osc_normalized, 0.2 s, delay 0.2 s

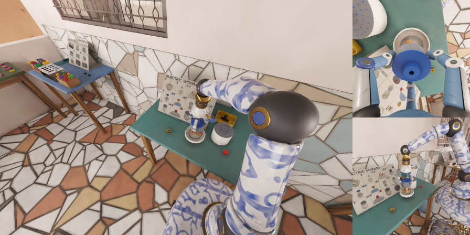R 467 202 981, 0 0 -100, -41 91 0, 71, tips 0 -44 146, 38 22 146, -38 22 146. Base. Camera 14 177 1528, 63 22 -75, 33 -94 0

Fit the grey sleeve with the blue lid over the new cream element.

[-0.004, -0.002, -0.096, 0.000, 0.000, 0.000, 0.21, 0.000, 0.000, 0.000, 0.000, 0.000, 0.000, 0.005, 0.009, 0.005, 0.000, 0.000, 0.000]
